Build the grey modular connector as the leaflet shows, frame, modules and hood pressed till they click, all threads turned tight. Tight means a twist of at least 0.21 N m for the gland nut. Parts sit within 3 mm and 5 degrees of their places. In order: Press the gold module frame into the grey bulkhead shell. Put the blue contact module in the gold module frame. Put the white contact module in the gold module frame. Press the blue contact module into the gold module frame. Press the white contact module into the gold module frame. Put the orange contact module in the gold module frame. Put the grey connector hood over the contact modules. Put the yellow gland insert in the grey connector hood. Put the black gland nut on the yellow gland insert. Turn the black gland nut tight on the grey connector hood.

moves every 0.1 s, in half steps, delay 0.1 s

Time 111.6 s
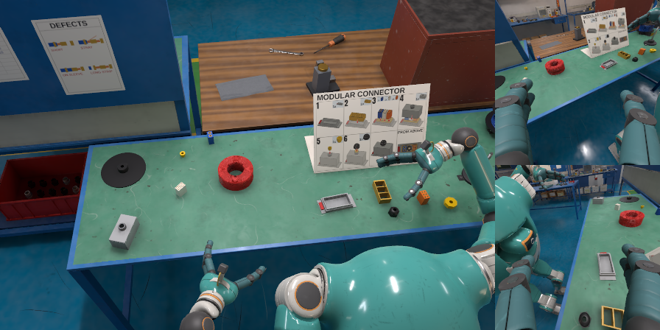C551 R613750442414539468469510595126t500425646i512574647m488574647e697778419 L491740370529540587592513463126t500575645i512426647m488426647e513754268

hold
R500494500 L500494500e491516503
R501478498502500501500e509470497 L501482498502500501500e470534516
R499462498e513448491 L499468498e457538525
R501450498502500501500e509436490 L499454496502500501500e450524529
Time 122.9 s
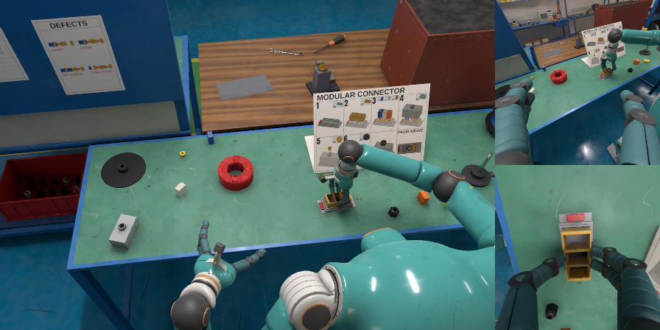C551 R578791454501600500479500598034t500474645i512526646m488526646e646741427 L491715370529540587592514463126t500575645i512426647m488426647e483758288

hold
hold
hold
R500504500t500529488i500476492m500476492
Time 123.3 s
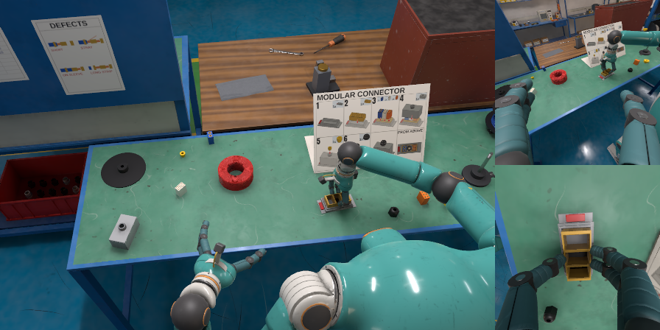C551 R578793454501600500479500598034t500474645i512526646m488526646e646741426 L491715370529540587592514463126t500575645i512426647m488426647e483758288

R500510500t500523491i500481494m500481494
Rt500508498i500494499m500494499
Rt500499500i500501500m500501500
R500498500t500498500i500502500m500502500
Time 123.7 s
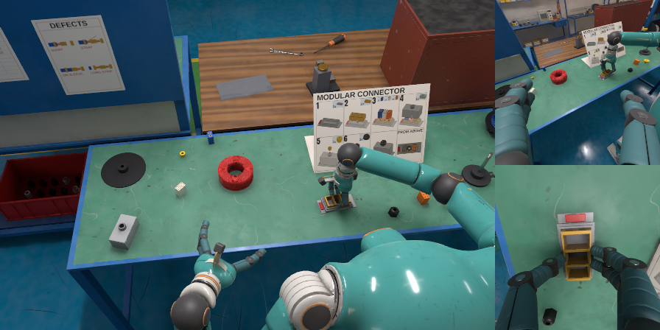C551 R578794454501600500479500598035t500474645i512526646m488526646e646742426 L491715370529540587592514463126t500575645i512426647m488426647e483758288

Rt500497500i500503500m500503500
Ri500503500m500503500
Rt500498500
Rt500498500
Rt500498500
R500492500i500501500
R500482500m500501500
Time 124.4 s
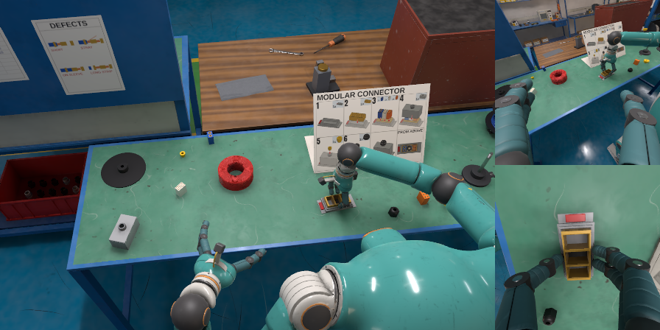C551 R578794454501600500479500598044t500469645i512530646m488530646e646742426 L491715370529540587592514463126t500575645i512426647m488426647e483758288

R500480500
R500486500
R500492500
Re501490504
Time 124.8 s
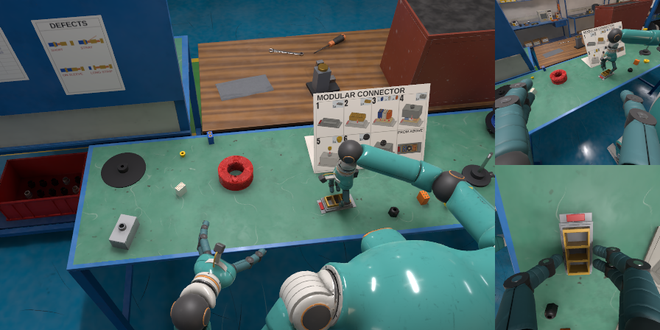C551 R578791454501600500479500598045t500469645i512531646m488531646e646740427 L491715370529540587592514463126t500575645i512426647m488426647e483758288

hold
Rt500503500i500496500m500496500
Rt500511500i500488500m500488500
Rt500511500
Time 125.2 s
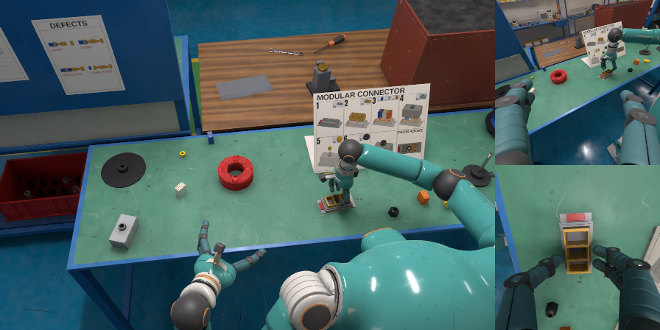C551 R578790454501600500479500598044t500469645i512530646m488530646e646739427 L491715370529540587592514463126t500575645i512426647m488426647e483758288

Rt500503499i500497499m500497499
Rt500516494i500487496m500487496
Rt500502500i500498500m500498500
Rt500515495i500488497m500488497
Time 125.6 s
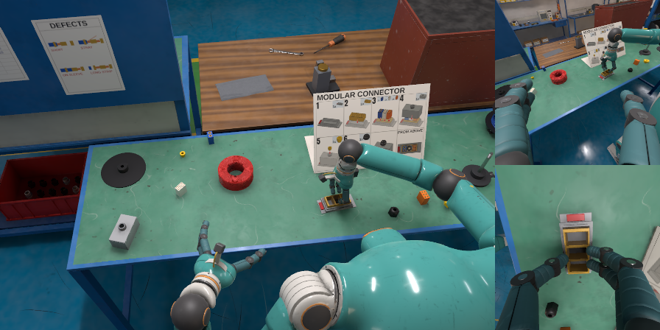C551 R578790454501600500479500598022t500480644i512519645m488519645e646739427 L491715370529540587592514463126t500575645i512426647m488426647e483758288

Rt500496503i500502502m500502502
Rt500506499i500495499m500495499
R500504500t500493503i500505502m500505502
R500506500
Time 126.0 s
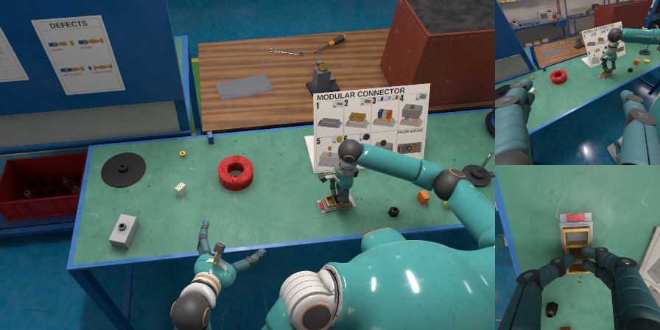C551 R578790454501600500479500598010t500487643i512514645m488514645e646739427 L491715370529540587592514463126t500575645i512426647m488426647e483758288

R500512500t500494502
R499514502
R500516500
R500520500
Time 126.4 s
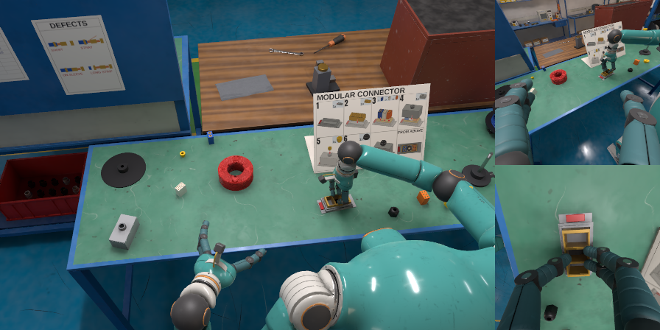C551 R578792454501600500479500598018t500482645i512517646m488517646e646740427 L491715370529540587592514463126t500575645i512426647m488426647e483758288

R500524500t500499501
R502528501i500502501
Rt500501500i500499500m500499500
Rt500506498i500496499m500496499
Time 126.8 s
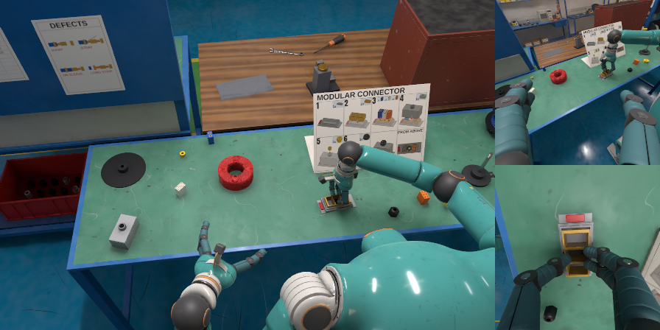C551 R578792454501600500479500598018t500482644i512516646m488517646e646740427 L491715370529540587592514463126t500575645i512426647m488426647e483758288

R502516501t500510497i500493498m500493498
R502502501t500512496i500491497m500491497
R502490499t500505498i500497499m500497499
R501476496t500490503i500508502m500509502
R501474498t500481504i500516503m500516503
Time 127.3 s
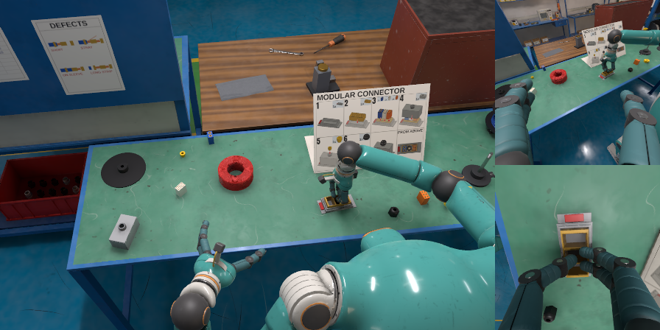C551 R578793454501600499479501598002t500491641i512510643m488510643e646741427 L491715370529541587592513463126t500575645i512426647m488426647e483758288

R500484500i500514502m500514502
R499494502i500509501m500509501
R500496500t500496501
hold
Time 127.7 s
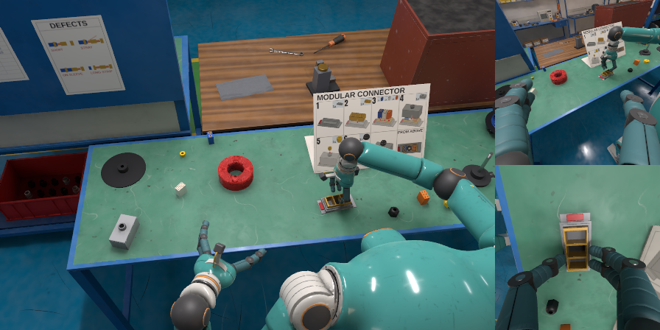C551 R578788454501600500479500598035t500473645i512525646m488525646e646739427 L491715370529540587592514463126t500575645i512426647m488426647e483758288

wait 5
R500502500
hold
hold
hold
R501484502
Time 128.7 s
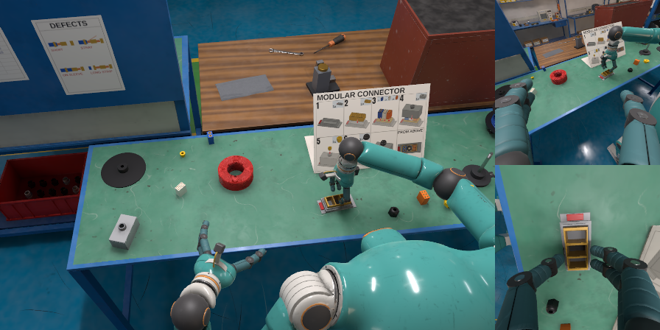C551 R578788454501600500479500598038t500472646i512527646m488527646e646738427 L491715370529540587592514463126t500575645i512426647m488426647e483758288

R506464508500502500500
R513448519500506500500e507464512
R519444528500508500500e514446517
R523444534500508500500e514448515
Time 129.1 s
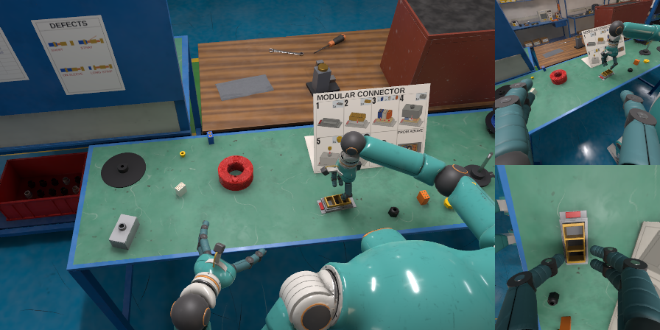C551 R579781456501600500481500598038t500472646i512527646m488527646e647734429 L491715370529540587592514463126t500575645i512426647m488426647e483758288

R523450534500506500500e512460510
R519462527500506500500e510464507
R513472520500506500500e508464507
R507486510e505476504
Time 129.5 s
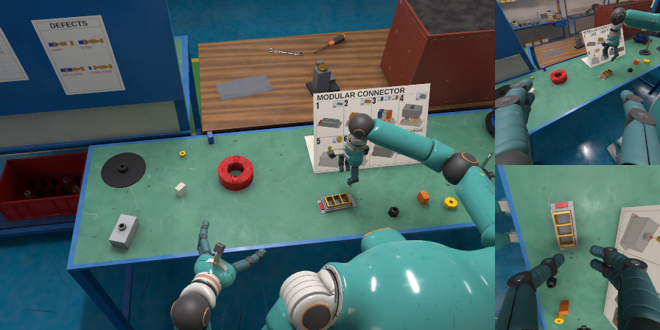C551 R584770462501600500486500599038t500472646i512527646m488527646e650724431 L491715370529540587592514463126t500575645i512426647m488426647e483758288

hold
hold
R498500499
hold
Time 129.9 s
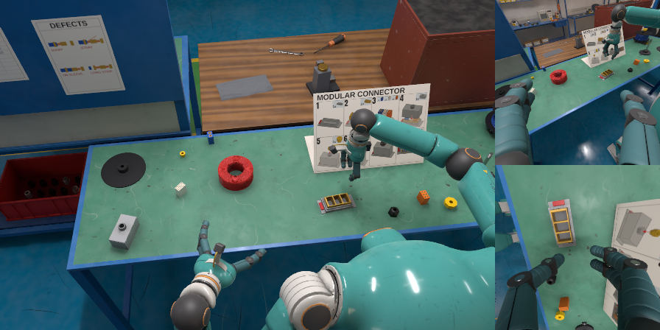C551 R585769464501600500487500599038t500472646i512527646m488527646e651721432 L491715370529540587592514463126t500575645i512426647m488426647e483758288

R500500500 B502502501
B505505503
B508510505
B512514506
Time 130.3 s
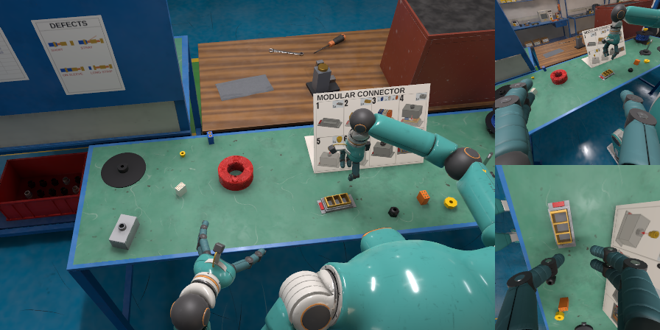C551 R584768464501600500487500599038t500472646i512527646m488527646e649721433 L490714370528540587592514464126t500575645i512426647m488426647e482758288

B515517508
B518520510
B521524512
B523527513
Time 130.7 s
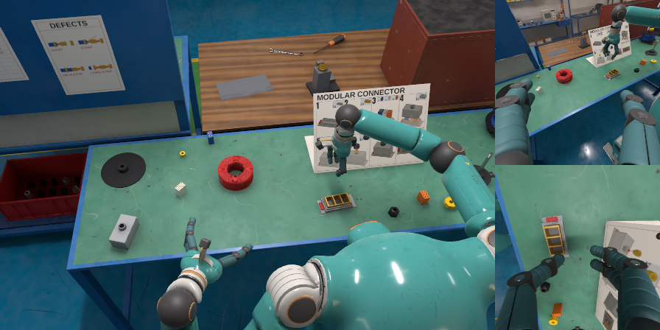C551 R573768470501600500485500599038t500472646i512527646m488527646e639721440 L481715373526540588593514466126t500575645i512426647m488426647e476758291

B525530515
B528533516
B530535517
B531536517
